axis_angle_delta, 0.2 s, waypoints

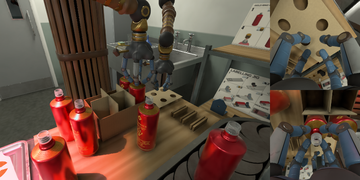R 525 82 237, 0 0 -100, -74 67 0, 39, tips 0 -29 178, 30 0 178, 0 29 178, -29 0 178. L 457 305 107, 0 0 -100, -100 -6 0, 42, tips 0 30 179, 30 0 179, 0 -31 179, -31 0 179. Base. Camera 1022 -260 519, -73 48 -49, 54 84 1

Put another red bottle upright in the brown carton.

right position: 0.0 0.0 0.0; gripper: 4.1; thumb: 0.0 -0.1 0.1; index: 0.1 0.0 0.0; middle: 0.0 0.1 0.1; ring: -0.2 0.0 0.0
left position: 0.0 0.0 0.0; thumb: 0.0 0.0 0.0; index: 0.0 0.0 0.0; middle: 0.0 0.0 0.0; ring: 0.0 0.0 0.0
base: 0.0 0.0 0.0
